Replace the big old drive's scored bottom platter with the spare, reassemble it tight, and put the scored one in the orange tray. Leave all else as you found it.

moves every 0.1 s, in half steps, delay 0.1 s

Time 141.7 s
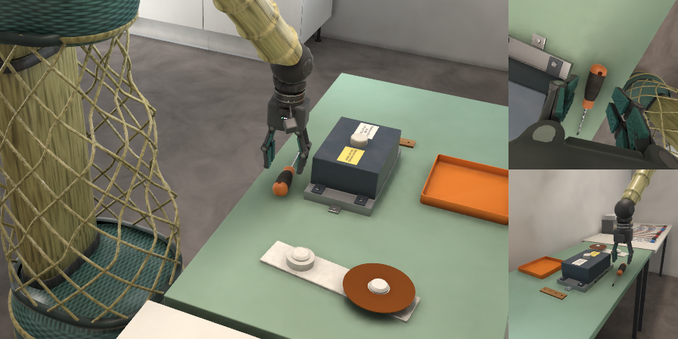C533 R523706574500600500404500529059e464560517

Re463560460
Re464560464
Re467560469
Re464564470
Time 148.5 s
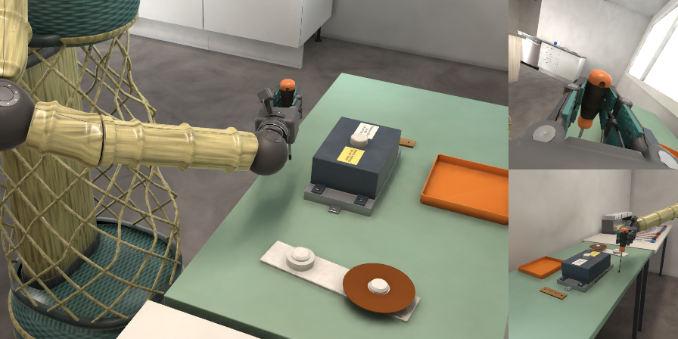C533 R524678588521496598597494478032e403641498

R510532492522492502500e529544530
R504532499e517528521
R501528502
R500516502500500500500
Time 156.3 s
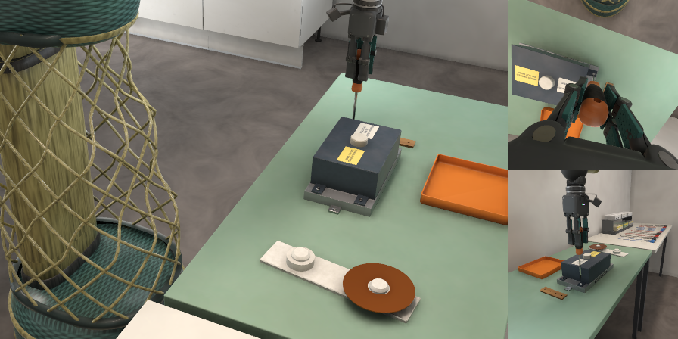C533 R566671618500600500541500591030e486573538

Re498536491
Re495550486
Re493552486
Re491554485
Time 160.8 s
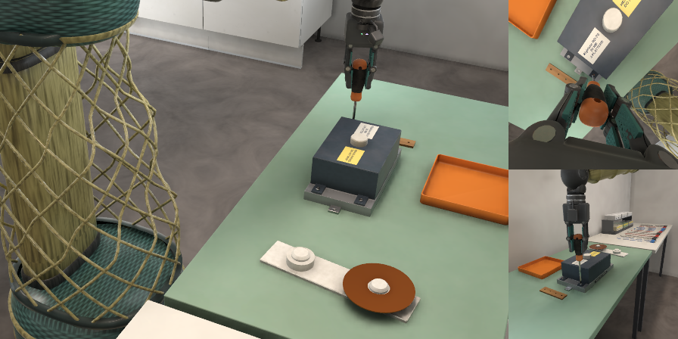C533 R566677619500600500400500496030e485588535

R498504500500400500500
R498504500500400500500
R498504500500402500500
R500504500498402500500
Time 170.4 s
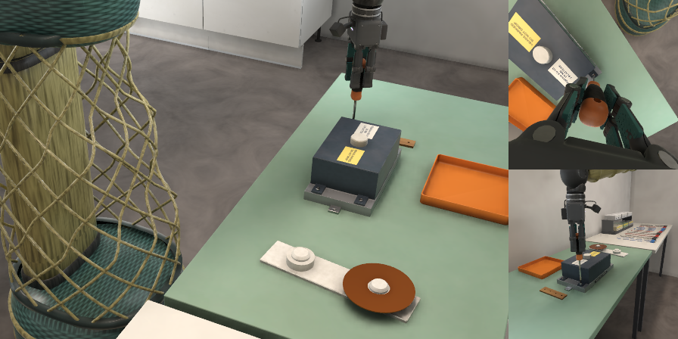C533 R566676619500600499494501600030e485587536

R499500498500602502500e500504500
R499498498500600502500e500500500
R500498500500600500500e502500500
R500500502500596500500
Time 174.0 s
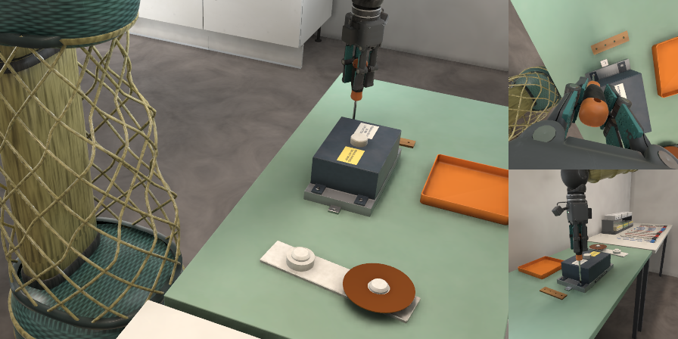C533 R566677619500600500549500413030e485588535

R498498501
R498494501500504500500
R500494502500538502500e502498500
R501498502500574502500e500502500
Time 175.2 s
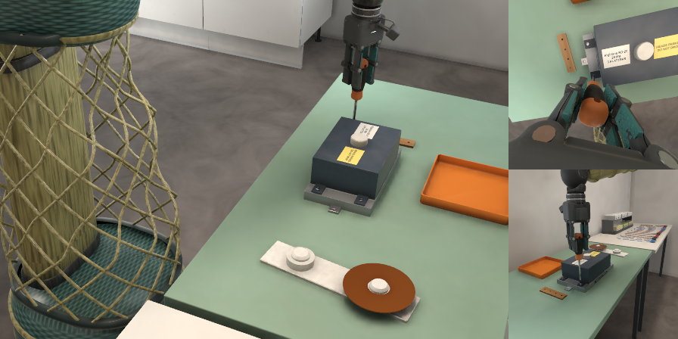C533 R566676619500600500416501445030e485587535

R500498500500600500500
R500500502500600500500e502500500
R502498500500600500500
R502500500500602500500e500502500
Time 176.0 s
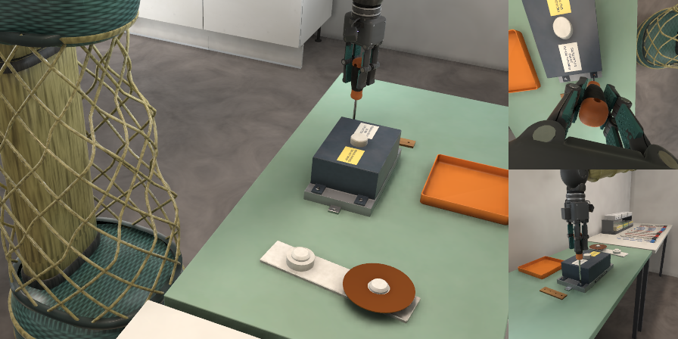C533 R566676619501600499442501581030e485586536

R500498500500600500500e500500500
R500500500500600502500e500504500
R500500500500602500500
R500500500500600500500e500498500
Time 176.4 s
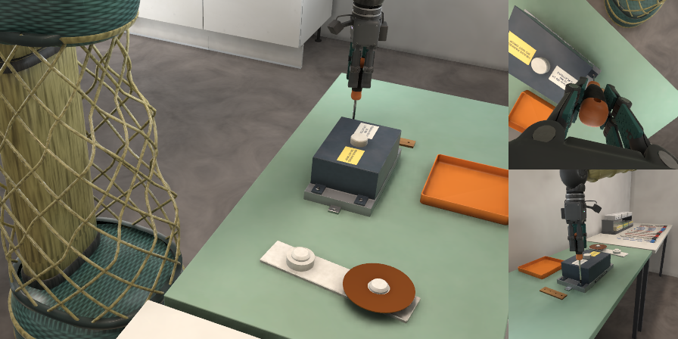C533 R566676619500600499514501599030e485587536

R498498500500600500500e499506498
R498500500500600500500
R500498500500596500500e500498500
R500502500500570500500
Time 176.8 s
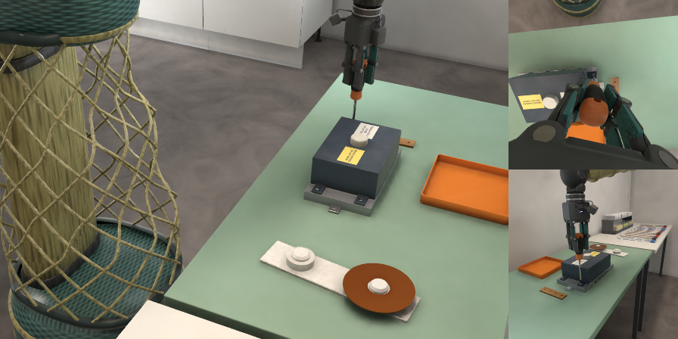C533 R566676618500600500578500563030e485586536

R498508500500534500500
R500506500500496500500
R500504500500464500500e500502500
R500504502500432500500e500504500
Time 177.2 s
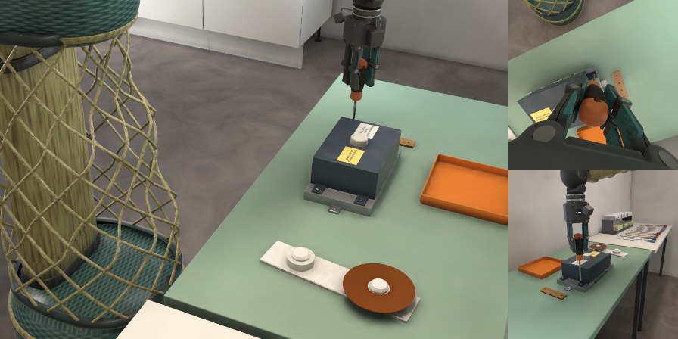C533 R566677618500600500587500549030e485586536

R500504502500408500500e502508500
R500504502500398500500
R500504500500396500500e502504500
R500504502500396500500e502506499
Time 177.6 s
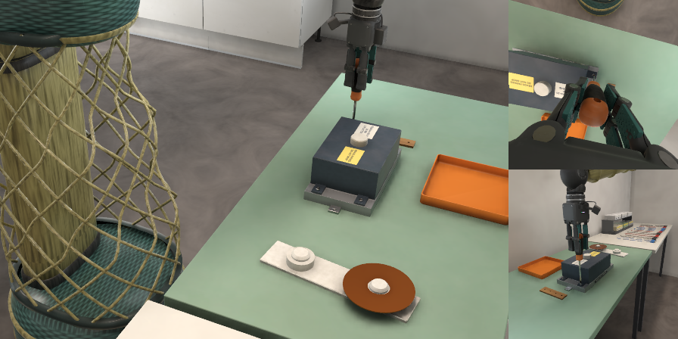C533 R566677618500600500538500593030e485586536

R500504502500398500500e500504500
R500504502500398500500e503506503
R500504502500396500500e500504500
R500504502500396500500e500502500
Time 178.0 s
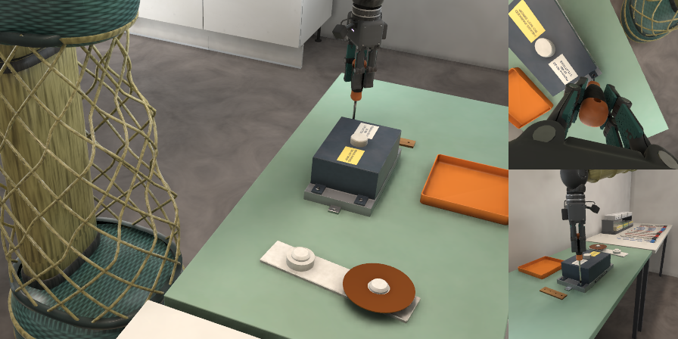C533 R566677619500600500462500593030e485587536

R500504502500398500500e500504500
R500504502500398500500e500504500
R500504502500396500500e500504500
R500504502500396500500e499502498
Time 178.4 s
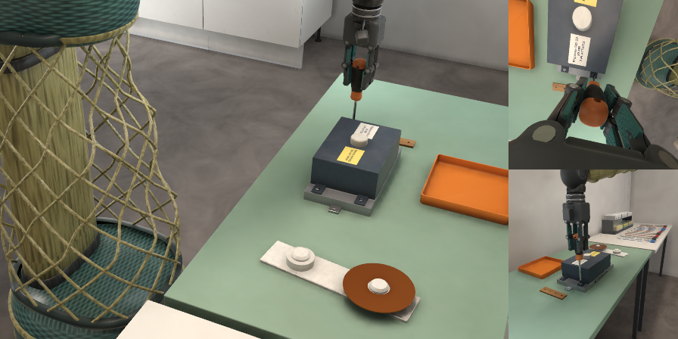C533 R566676619500600500409500540030e485587536

R498504501500396500500e499504498
R498504500500398500500
R498504500500398500500e499502498
R500504500500396500500e499506498
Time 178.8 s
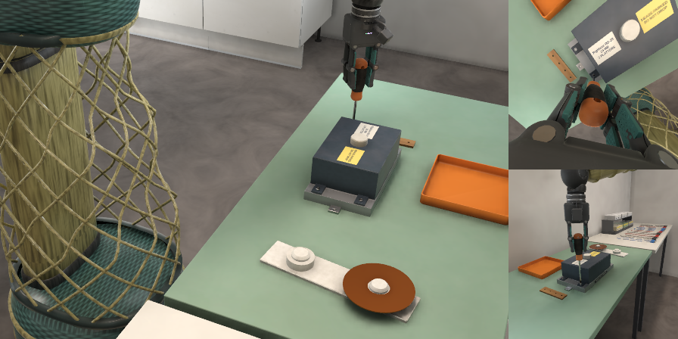C533 R566676619501600500406501465030e485586535

R500504502500396500500e500506500
R500504502500398500500e500504500
R498504501500398500500e500504500
R498504500500396500500e499502498
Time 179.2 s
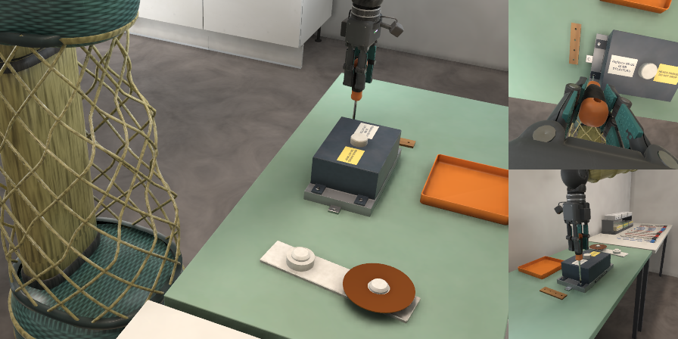C533 R566676619500600500457500410030e485587535

R498504500500396500500e500502500
R500504500500396500500e500502500
R500504500500402500500e502502500
R500504500500436502500
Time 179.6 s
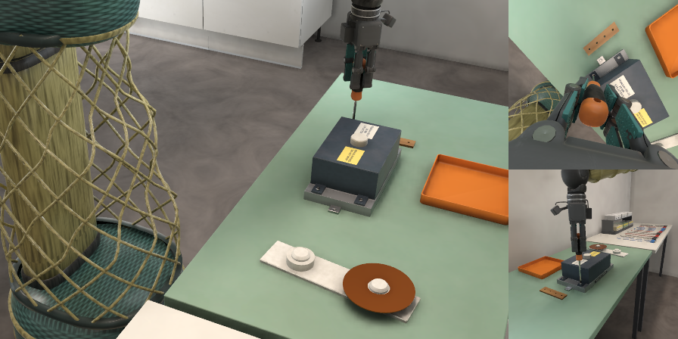C533 R566676619500600501532501405030e485587535

hold
R500504502500494500500
hold
hold
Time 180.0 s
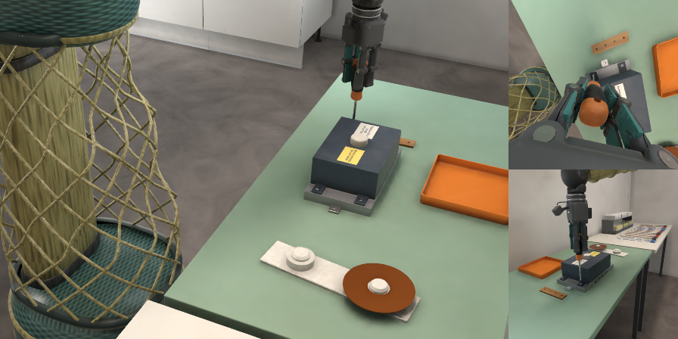C533 R566676619500600501550500413030e485587535

R500498500
R500494502500506500500e499504498
R500494502500540500500e500504500
R500498502500574500500
R500500502500592500500e500496500
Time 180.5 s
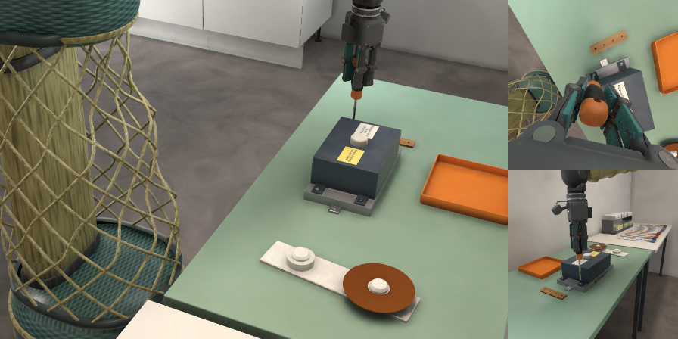C533 R566676619500600501538501408030e485587535

R501500502500598500500e500502500
R500500500500600500500e500500500
R500498500500600500500e500498500
R500498502500600500500e500502500
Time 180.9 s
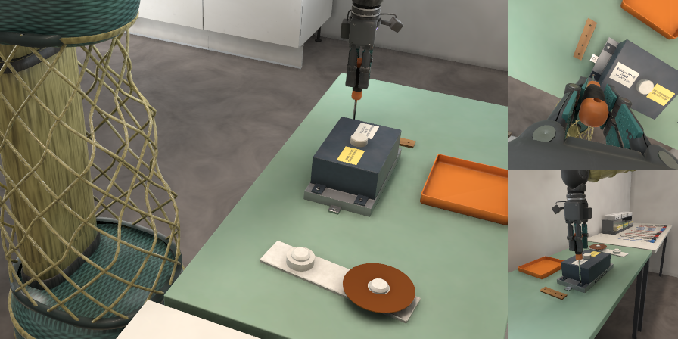C533 R566676619500600500468500405030e485587535

R501498502500600500500
R502500500500600500500e500498500
R502498500502600500500
R500500500502600500500e500504498
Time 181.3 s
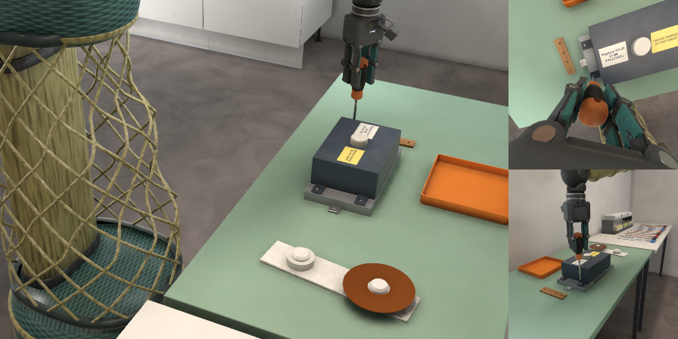C533 R566676619501600500411501454030e485586535

R500498500500600500500
R500500500500600500500e500500500
R501498502500600500500
R500500500500600502500e502504500
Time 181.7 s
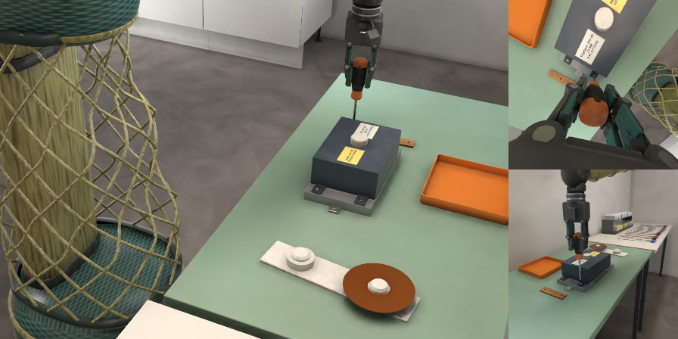C533 R566676619501600500404501528030e485586535

R500498500500600500500
R498502500500600500500e500502500
R500498500500600500500
R500500500502600500500e500498500
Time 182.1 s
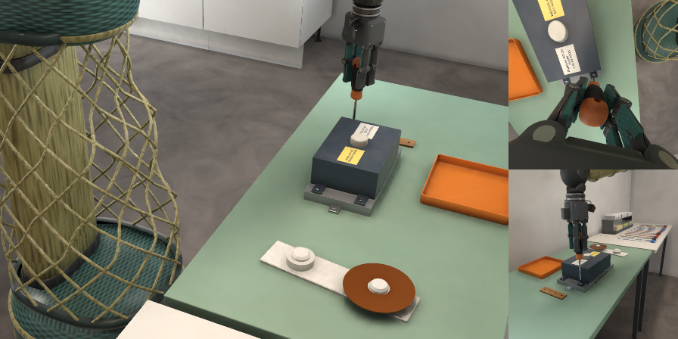C533 R566676619500600499450501586030e485586536

R500498498500600500500e500500500
R498500500500600502500e500504500
R498498500500600500500e500498500
R498500500500600500500e500496500
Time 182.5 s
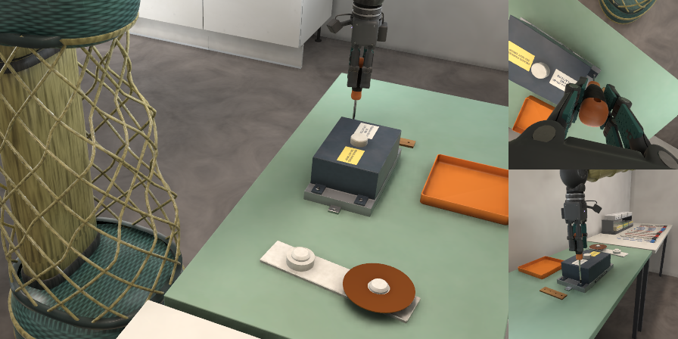C533 R566676618500600499523501597030e485586536

R498500500500602500500e500498500
R500500500500598500500e500498500
R500504500500570500500
R500506500500534500500
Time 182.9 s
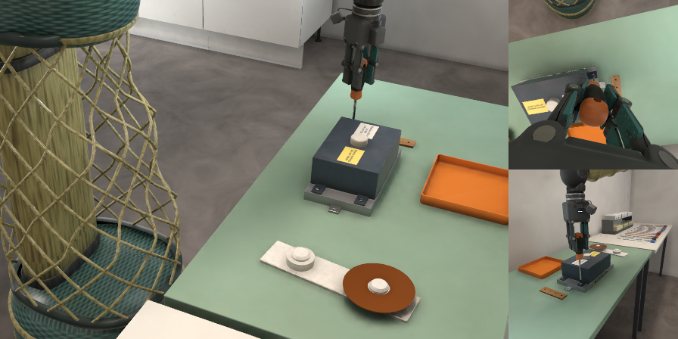C533 R566676618500600500583501555030e485585536

R500506500500494500500e500506500
R500504500500462500500e502508499
R500504500500432500500e500504500
R500504502500410500500e500504500
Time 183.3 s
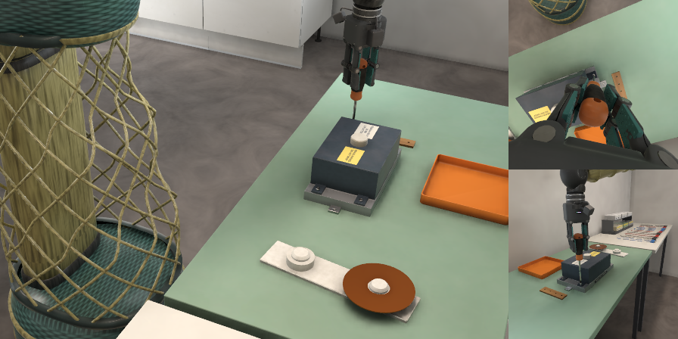C533 R566676618500600500584500554030e485586536

R500504502498400500500e500506500
R500504502498396500500
R500504500500396500500e500500500
R500504500500396500500e499508498
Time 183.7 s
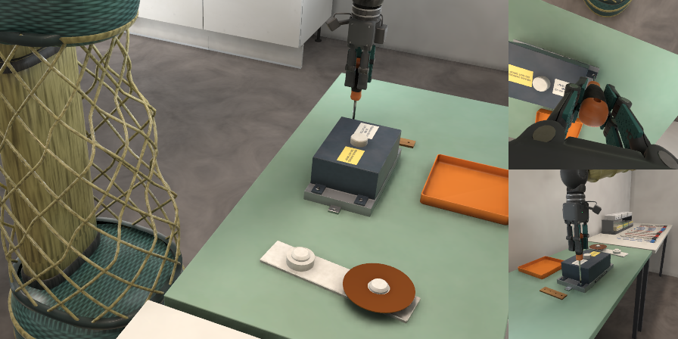C533 R566676619500600500529500596030e485585536

R500504502500396500500e500508500
R500504502500398500500e500504500
R500504502498398500500e500504500
R500504502500396500500
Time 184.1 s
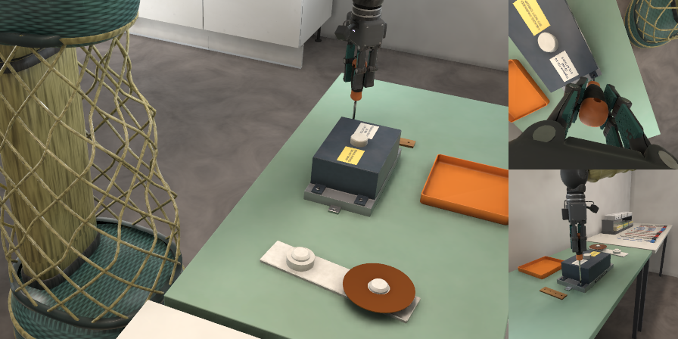C533 R566676619500600500454500589030e485586536

R500504502500394500500e502504500
R500504502500396500500e500510498
R500504502500396500500
R500504500500396500500e500506498
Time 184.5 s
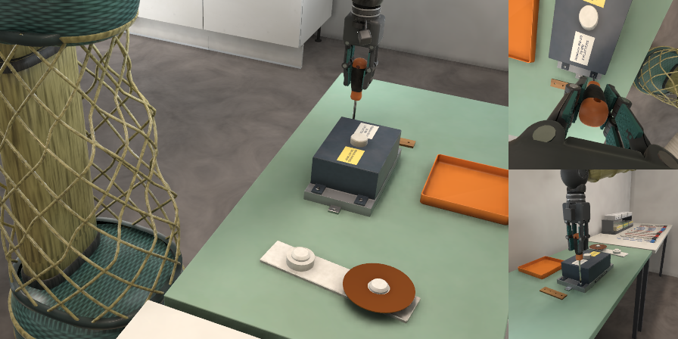C533 R566676619501600500405501531030e485586536

R500504502500398500500
R498504500500398500500e499506498
R498504500500396500500
R498504500500396500500e499506498
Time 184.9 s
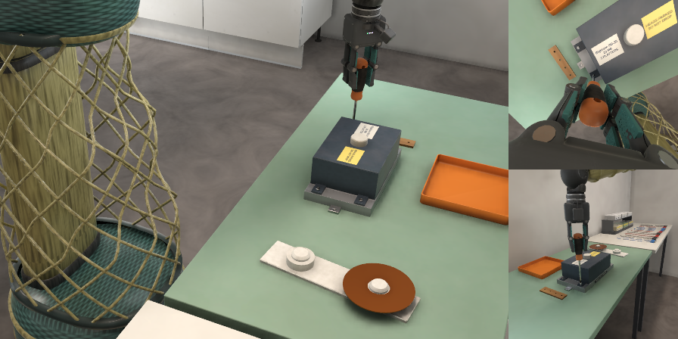C533 R566676619500600500410500456030e485586536

R500504500500396500500e500508500
R500504500500396500500e500506500
R500504500500398500500e500504500
R500504502500398500500e500504500
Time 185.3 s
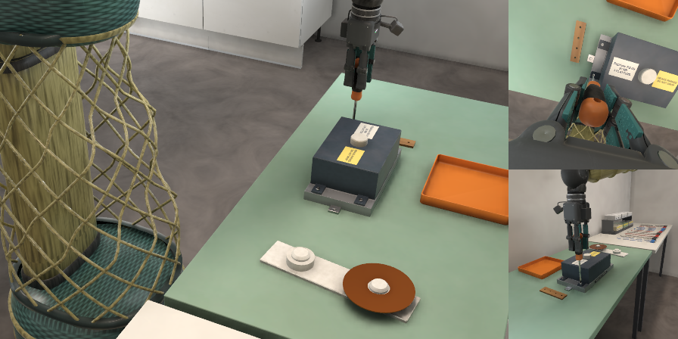C533 R566676619500600501466501406030e485587535

R500504500500396500500e500504500
R500504500500400500500
R500504500500434500500e500502498
hold
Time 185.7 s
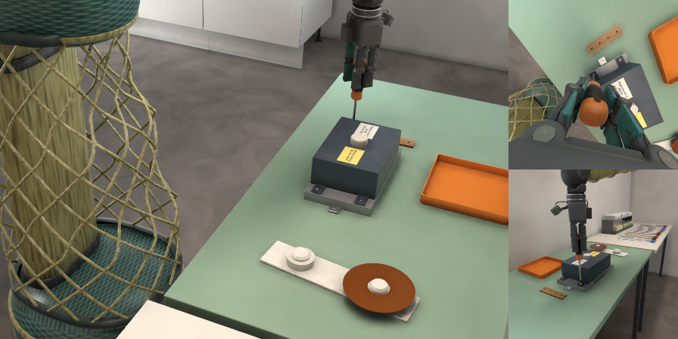C533 R566676619500600501540501408030e485586535

hold
hold
R500498502
R500494502500506500500
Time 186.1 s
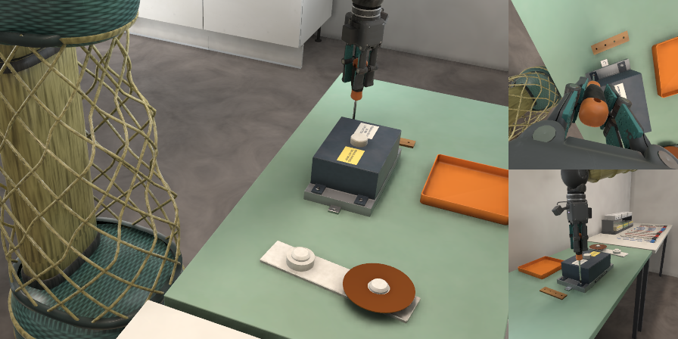C533 R566676619500600501549500413030e485587535

R500494502500538500500e500496500
R500496502500572500500e500504498
R500500500500592500500
R502500500500598500500e500498500
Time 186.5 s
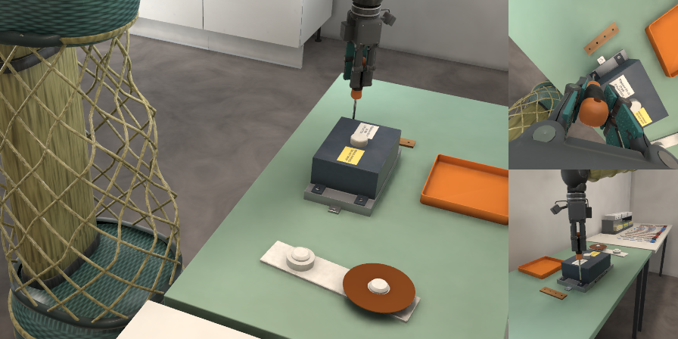C533 R565676619500600501514500401030e485587535

R501498502500600500500
R500500502500600500500e500500500
R500498502500600500500
R500500500500600500500e500500500
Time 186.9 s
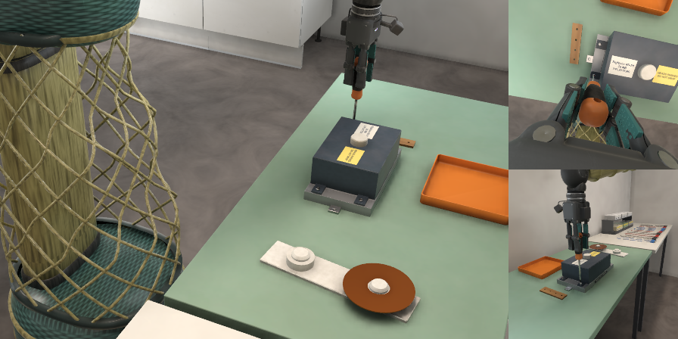C533 R566676619500600500442500418030e485586535

R502498500500600500500e500504500
R500502500502600500500
R502500500500602500500e501494502
R502498500500600500500e500500500
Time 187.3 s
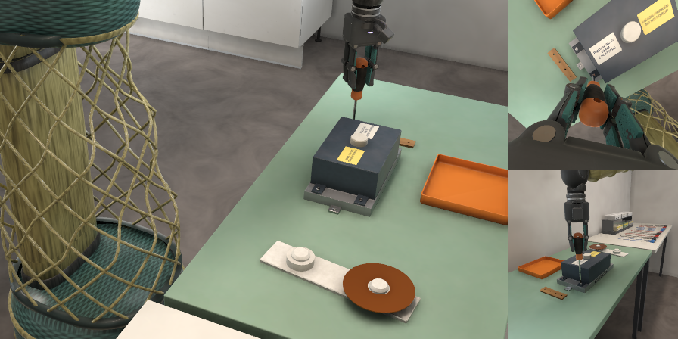C533 R566676619501600500402501481030e485586535

R500500502500600500500e500502500
R500498500500600500500e500500500
R500500500500600500500
R500498500500600500500e500496500
